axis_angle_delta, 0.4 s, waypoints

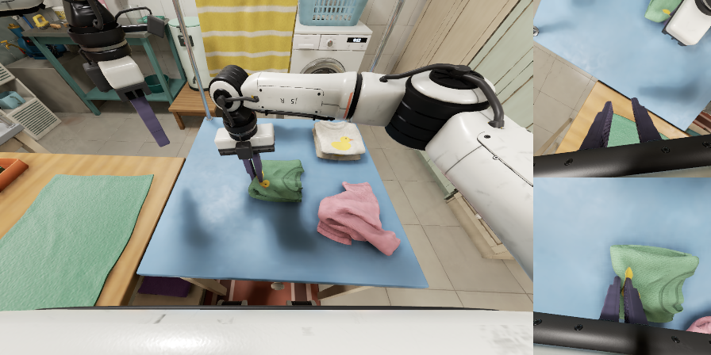R 464 28 819, 0 -14 -99, -3 -99 14, 8. L 483 256 956, 0 0 -100, -79 -62 0, 36. Base. Head 0 52. Camera 145 0 1228, 61 0 -79, 0 -100 0

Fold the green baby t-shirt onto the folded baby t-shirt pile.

right position: 0.0 -0.6 2.1; rotation: -0.63 0.76 0.19 0.3; gripper: 0.5
left position: 0.1 0.0 0.0
base: 0.0 0.0 0.0
